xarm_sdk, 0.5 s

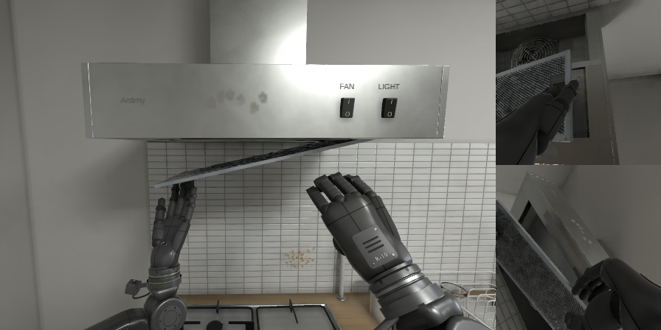R 450 -124 713, 99 4 14, -14 48 86, 25, tips 15 27 124, 21 67 125, 4 67 125, -12 67 121, -28 69 109. L 524 208 697, -30 35 89, -83 36 -42, 30, tips 56 -104 74, 27 -143 97, 5 -155 100, -18 -147 93, -40 -123 85. Base. Head 0 5. Camera 86 1 810, 100 0 -9, 0 -100 0
right.set_servo_cartesian([450.2, -124.0, 712.6, 81.0, 29.0, 88.0])
right.set_gripper_position(223)
right.move_thumb(15.2, 26.8, 124.4)
right.move_index(21.0, 66.8, 125.1)
right.move_middle(4.3, 67.0, 125.4)
right.move_ring(-12.1, 67.5, 121.2)
right.move_little(-27.6, 69.0, 108.9)
left.set_servo_cartesian([524.2, 207.7, 697.1, -25.5, 10.7, 61.8])
left.set_gripper_position(264)
left.move_thumb(55.5, -104.1, 74.2)
left.move_index(26.5, -143.3, 97.0)
left.move_middle(4.7, -154.5, 99.9)
left.move_ring(-17.7, -147.1, 93.1)
left.move_little(-39.7, -123.1, 85.2)
base.move(0.0, 0.0, 0.0)
head.move(0.0, 5.1)

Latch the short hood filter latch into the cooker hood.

right.set_servo_cartesian([446.4, -132.5, 706.8, 81.1, 29.0, 87.9])
right.set_gripper_position(224)
right.move_thumb(15.9, 26.3, 124.3)
right.move_index(21.0, 67.2, 125.2)
right.move_middle(4.4, 66.9, 125.7)
right.move_little(-27.8, 69.0, 108.7)
left.set_servo_cartesian([523.9, 220.3, 761.4, -21.5, 3.7, 61.5])
left.set_gripper_position(271)
left.move_thumb(55.6, -103.4, 74.8)
left.move_index(26.6, -143.0, 97.5)
left.move_middle(-2.3, -156.8, 98.3)
left.move_ring(-17.9, -143.2, 98.7)
left.move_little(-40.1, -123.0, 84.6)
base.move(0.1, 0.1, 0.0)
